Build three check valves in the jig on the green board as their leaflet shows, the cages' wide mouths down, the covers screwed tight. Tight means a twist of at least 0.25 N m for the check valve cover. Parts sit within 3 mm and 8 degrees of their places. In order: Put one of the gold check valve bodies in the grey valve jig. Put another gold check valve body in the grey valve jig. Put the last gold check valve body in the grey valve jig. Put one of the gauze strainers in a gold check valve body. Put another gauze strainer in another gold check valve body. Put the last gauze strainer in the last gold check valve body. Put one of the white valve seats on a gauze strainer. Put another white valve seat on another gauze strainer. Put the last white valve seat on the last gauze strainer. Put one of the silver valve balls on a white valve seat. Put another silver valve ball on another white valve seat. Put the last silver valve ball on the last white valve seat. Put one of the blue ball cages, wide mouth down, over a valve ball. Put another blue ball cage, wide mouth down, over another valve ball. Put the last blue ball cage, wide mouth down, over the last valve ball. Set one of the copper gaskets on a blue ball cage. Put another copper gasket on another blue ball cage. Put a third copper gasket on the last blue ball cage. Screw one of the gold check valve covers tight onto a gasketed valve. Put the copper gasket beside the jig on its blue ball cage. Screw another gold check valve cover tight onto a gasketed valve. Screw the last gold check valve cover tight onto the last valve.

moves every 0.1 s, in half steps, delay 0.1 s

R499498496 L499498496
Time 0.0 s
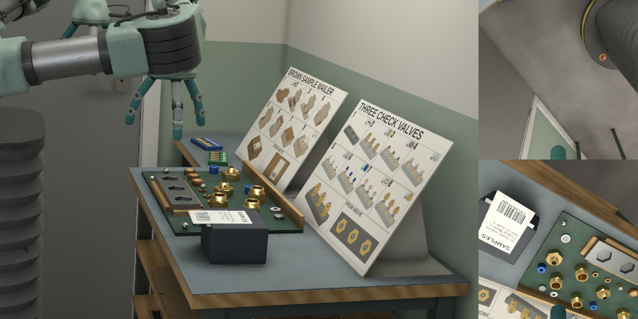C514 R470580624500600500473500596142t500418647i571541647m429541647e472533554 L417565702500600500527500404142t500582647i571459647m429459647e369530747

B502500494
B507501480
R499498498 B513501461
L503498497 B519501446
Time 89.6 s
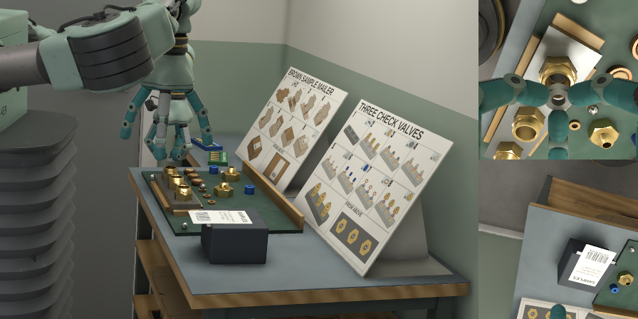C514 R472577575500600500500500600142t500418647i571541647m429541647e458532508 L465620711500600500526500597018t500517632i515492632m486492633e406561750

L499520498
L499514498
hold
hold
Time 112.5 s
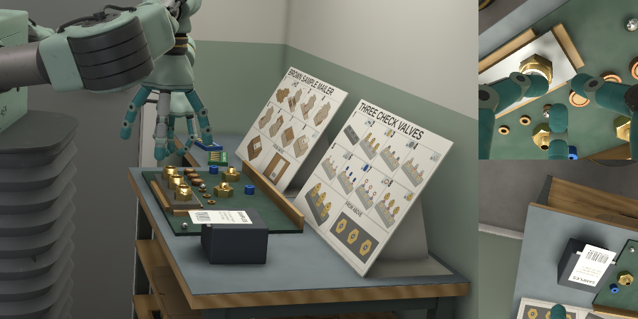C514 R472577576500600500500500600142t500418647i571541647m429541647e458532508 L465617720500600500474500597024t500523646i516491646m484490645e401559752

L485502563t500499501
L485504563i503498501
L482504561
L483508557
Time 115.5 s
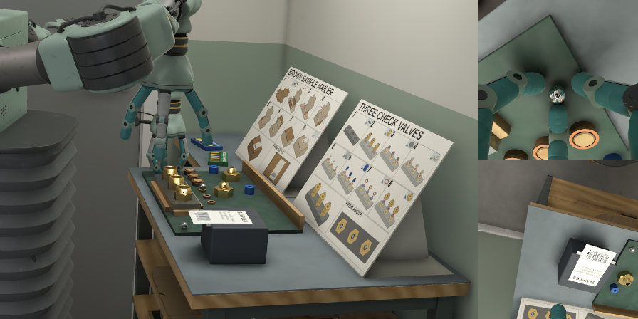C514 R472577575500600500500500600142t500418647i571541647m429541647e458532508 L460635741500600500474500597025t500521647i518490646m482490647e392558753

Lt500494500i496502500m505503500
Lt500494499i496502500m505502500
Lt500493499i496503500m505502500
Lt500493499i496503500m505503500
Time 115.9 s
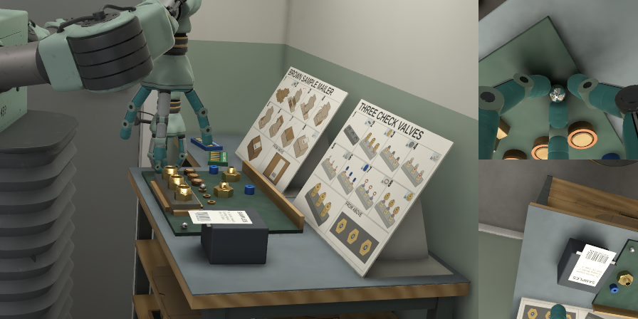C514 R472577576500600500499500600142t500418647i571541647m429541647e458532508 L460635742500600500474500597014t500516647i513492647m488493647e392558753

Lt500497498i497502498m503502498
Lt500495497i493504496m507504496
Lt500493496i491505494m509505494
Li492505495
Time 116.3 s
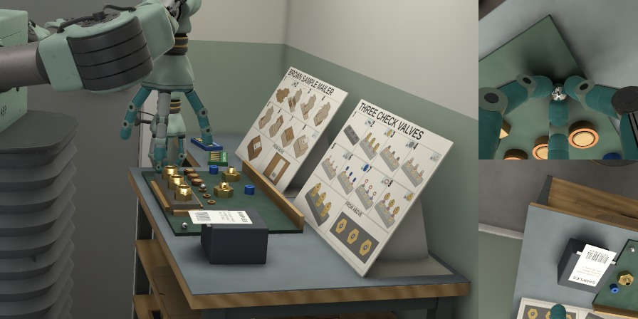C514 R472577575500600500500500600142t500418647i571541647m429541647e458532508 L460635741500600500474500597012t500515647i512493647m489494647e392558753

L498490499
L499482496i493504496m508504496
L500466492
L501450483
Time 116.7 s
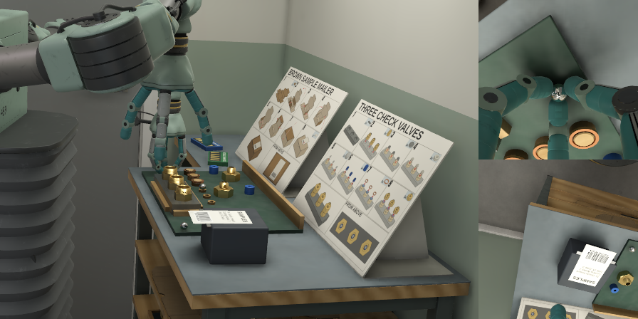C514 R472577576500600500500500600142t500418647i571541647m429541647e458532508 L460634741500600500474500597011t500514647i512493646m489494646e392558753

L505436459
L509426431
L514430402
L517438385e556510490
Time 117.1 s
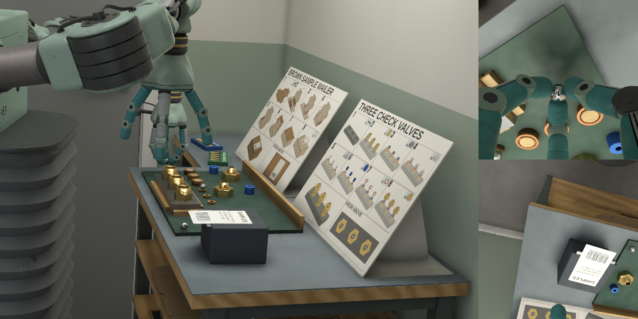C514 R472577576500600500500500600142t500418647i571541647m429541647e458532508 L461625735500600500474500597011t500514647i512493646m489494646e394557753

L518454381
L517472385
L514492409
L509510435500500500500
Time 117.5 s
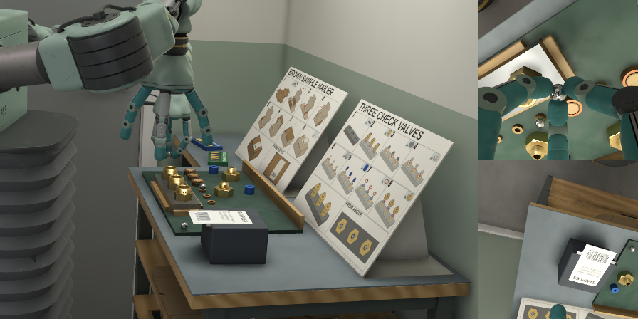C514 R472577575500600500500500600142t500418647i571541647m429541647e458532508 L464618717500600500474500597011t500514647i512493646m489493646e403560751

L504518463
L499518482
L498512492
hold
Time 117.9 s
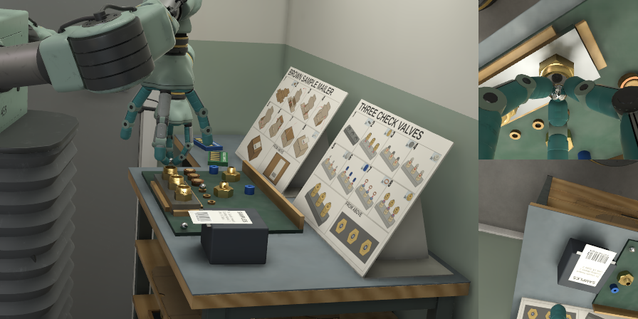C514 R472577576500600500500500600142t500418647i571541647m429541647e458532508 L465621711500600500474500597011t500514647i512493646m489493646e406562750

hold
hold
hold
Lt500497499i496502498m504502498
Lt500501500i499500500m501500500
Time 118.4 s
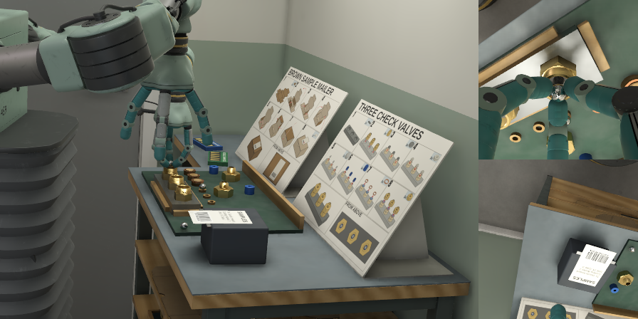C514 R472577575500600500500500600142t500418647i571541647m429541647e458532508 L465621711500600500474500597011t500514647i512493646m489493646e406562750

Lt500502500i501499500m499499500
Lt500503500i502499500m498499500
L499486498500502500500t500503500i503498500m497498500
L501476498500508500500t500505500i505497500m493496500
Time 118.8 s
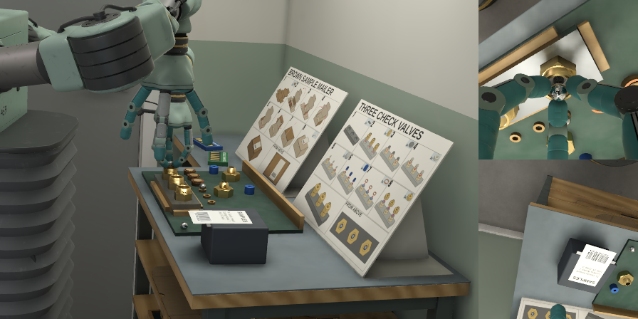C514 R472577575500600500500500600142t500418647i571541647m429541647e458532508 L465621711500600500474500597016t500517647i514492646m488492647e406562750

L512470497500526500500m494497500
L522474496500550500500
L535484492502578499500
L545490491502598499500
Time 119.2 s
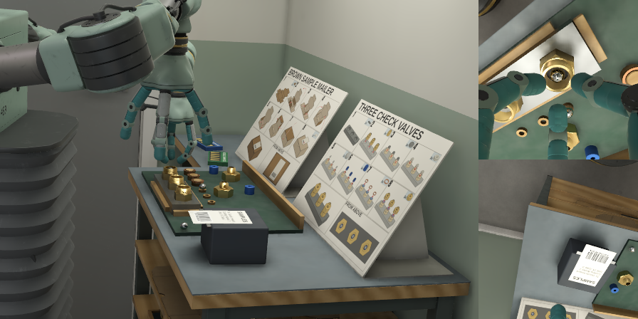C514 R472577575500600500500500600142t500418647i571541647m429541647e458532508 L467618711500600500489500599027t500522647i518489646m482489647e409561749

L549496490502610499500
L552498492500616500500
L552504492500618500500
L554506491500618500500
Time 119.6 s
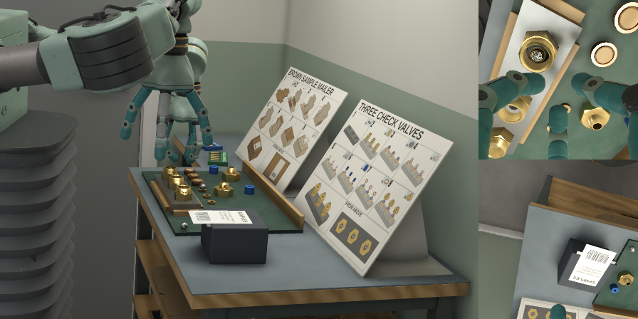C514 R472577575500600500500500600142t500418647i571541647m429541647e458532508 L475618710500600500545500589027t500522647i519489646m481489647e416561747

L551512490499612498500
L545518491501602498500
L533524493501576498500
L519526495502550499500
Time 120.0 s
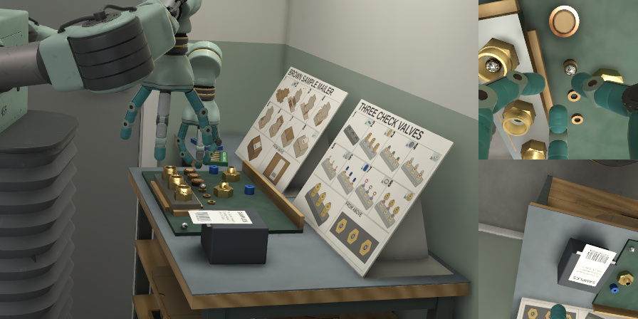C514 R472577575500600500500500600142t500418647i571541647m429541647e458532508 L483620709500600500587500549027t500522647i519489646m481489647e422561744

L507520496500526500500
hold
hold
hold
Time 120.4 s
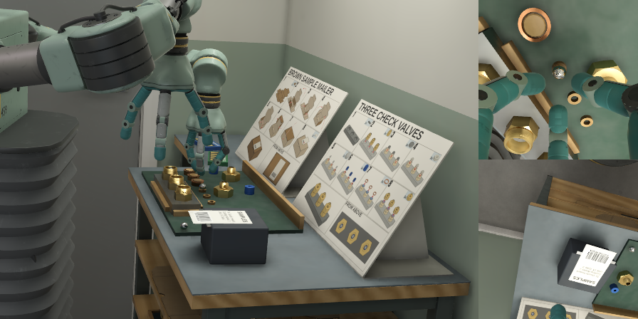C514 R472577576500600500500500600142t500418647i571541647m429541647e458532508 L485624708500600500594500534027t500522647i519489646m481489647e423562743

hold
L501516498
L501534498
L501548498
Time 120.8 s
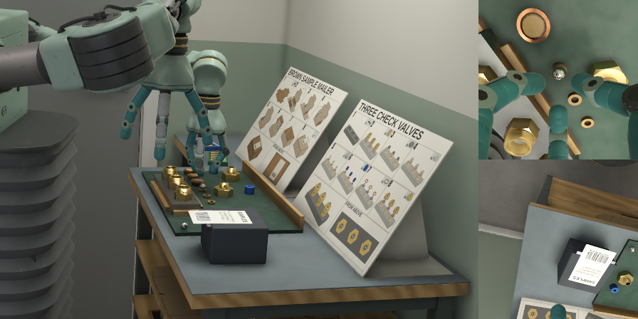C514 R472577575500600500500500600142t500418647i571541647m429541647e458532508 L485626708500600500594500534027t500522647i519489646m481489647e424563743

L501550498
L499540498
L499530498
hold
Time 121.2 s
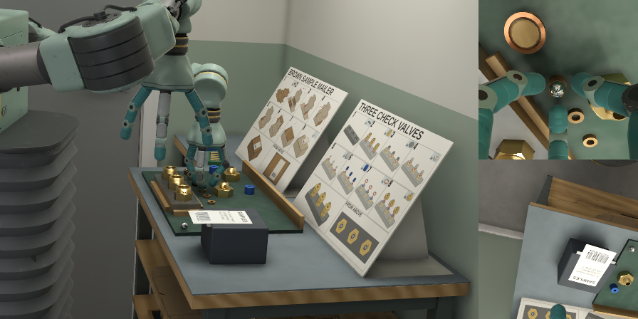C514 R472577576500600500500500600142t500418647i571541647m429541647e458532508 L486633708500600500594500534027t500522647i519489646m481489647e424566742

L498506499
hold
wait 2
Lt500495500i497502500m504502500
Lt500494500i496503500
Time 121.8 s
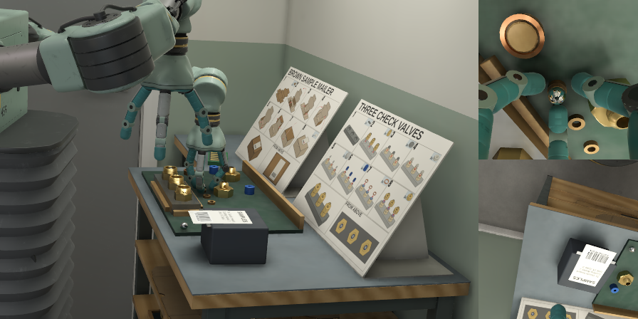C514 R472577575500600500500500600142t500418647i571541647m429541647e458532508 L486634708500600500594500534027t500522647i518489646m481489647e424567742

Lt500494500m505503500
Lt500494500i496503500m505503500
Lt500494500i496502500m505503500
Lt500494500i496502500m505503500
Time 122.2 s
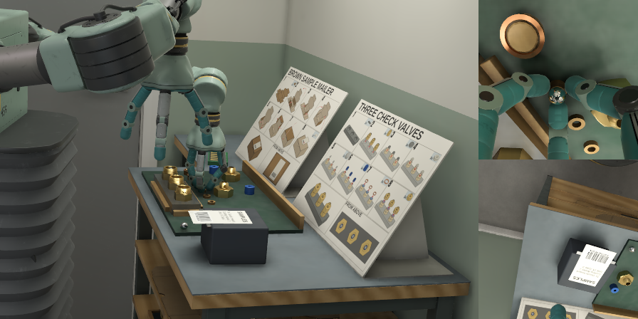C514 R472577575500600500500500600142t500418647i571541647m429541647e458532508 L486634708500600500594500534014t500514647i514492647m487492647e424567742

Lt500498499i498501499m503502499
Lt500495497i494504497m507504496
Lt500493496i491505495m510506494
L498490499t500493496
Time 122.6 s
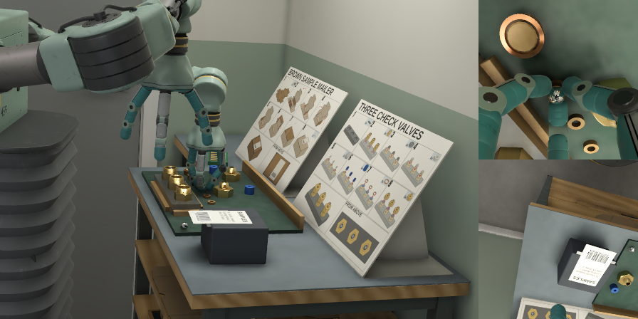C514 R472577575500600500500500600142t500418647i571541647m429541647e458532508 L486634708500600500594500534012t500512647i513493647m488493647e424567742

L497480497
L494462493
L487444485t500496498i494503497m506504497
L467428466
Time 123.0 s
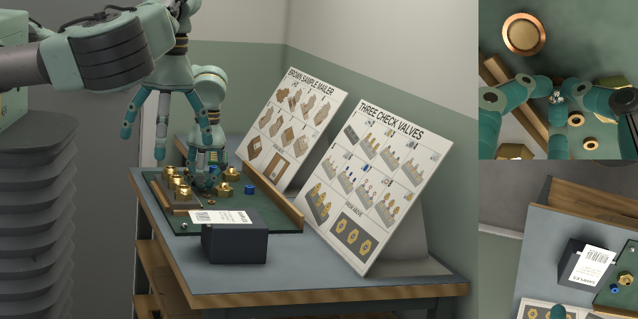C514 R472577576500600500500500600142t500418647i571541647m429541647e458532508 L485631708500600500594500534011t500512647i513493647m488493647e424565742

L449420444
L431430426t500495498
L423448420
L435478431t500494497i493503496m508504495
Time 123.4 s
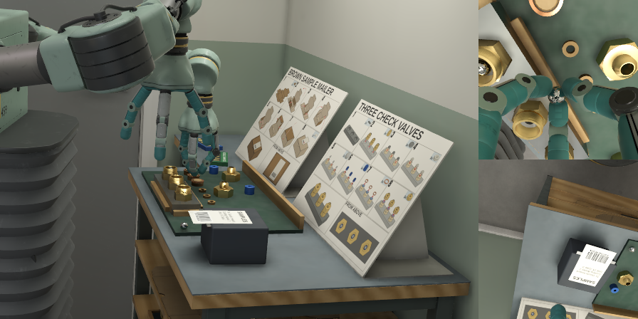C514 R472577575500600500500500600142t500418647i571541647m429541647e458532508 L478620700501600500594499534012t500513647i513493647m488493647e422561744

L450502450t500493497i492504496
L473518470m509505495
L485520485t500496498i494503497m506503497e505506496
L494514493
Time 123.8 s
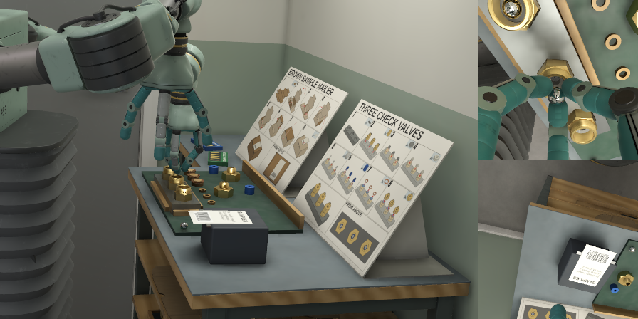C514 R472577575500600500500500600142t500418647i571541647m429541647e458532508 L471620692500600500594500534011t500512647i513493646m488493646e422562743

hold
hold
hold
Lt500497499i496502498m505503498
